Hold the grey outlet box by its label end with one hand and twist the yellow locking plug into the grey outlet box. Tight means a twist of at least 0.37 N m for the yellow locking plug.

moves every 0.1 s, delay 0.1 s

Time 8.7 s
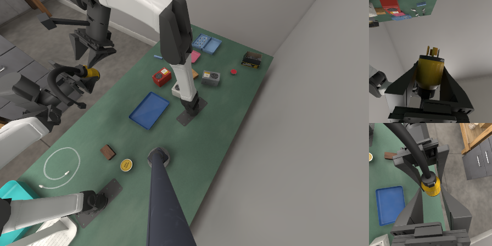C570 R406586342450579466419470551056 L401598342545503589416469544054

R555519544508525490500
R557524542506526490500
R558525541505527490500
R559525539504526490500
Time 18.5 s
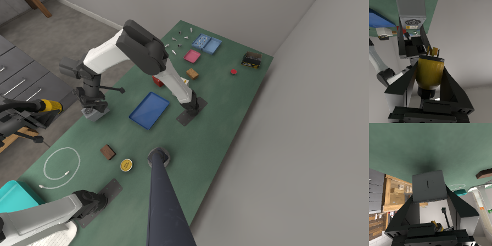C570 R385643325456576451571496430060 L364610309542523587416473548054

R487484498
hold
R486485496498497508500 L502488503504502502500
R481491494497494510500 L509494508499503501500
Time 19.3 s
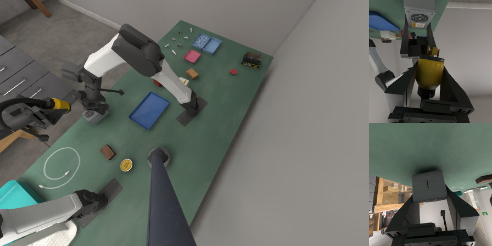C570 R383649323458574447576497435060 L370614312545533583417482552054

R486491496 L515501513494502499500
R489493498498498507500 L514500512495502499500
R493495498499498505500 L513500511496502499500
R496499497499499503500 L509501510497502499500
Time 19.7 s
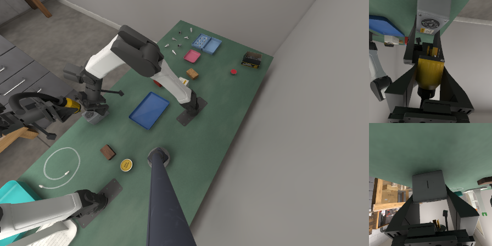C570 R382650323457573447577498436060 L375619315546543578417491555054

R497501500499500502500 L506502508497502498500
R498502499499499501500 L504502507498502498500
L505501506498502499500
L505497506
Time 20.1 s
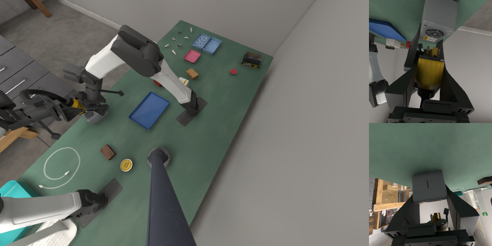C570 R382650323457573447576498435060 L377624316548548574417498555054

hold
hold
hold
hold
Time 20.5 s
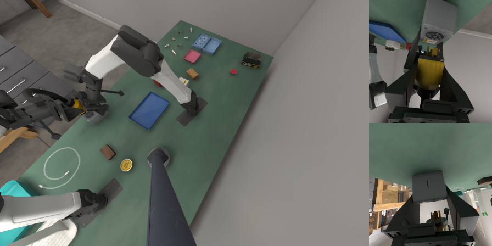C570 R382650323457573447576498435060 L377625316547550573417499555054

hold
L507497509503502499500
L508502510503501499500
L508506510503501499500
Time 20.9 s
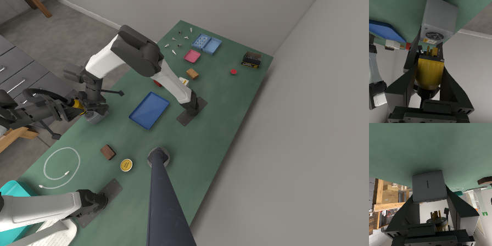C570 R382650323457573447576497435060 L377625316547550573416499555054

L508508507
L509505506
hold
hold
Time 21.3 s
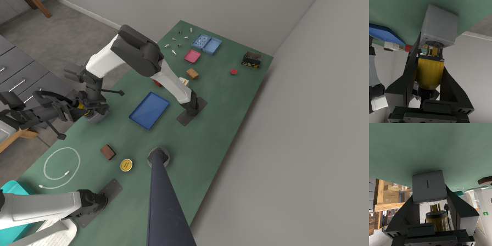C570 R382650324457573447576497435060 L378630317547550573416500554054

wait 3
L505495506
L505496506503503501500
L505498506
L505500506
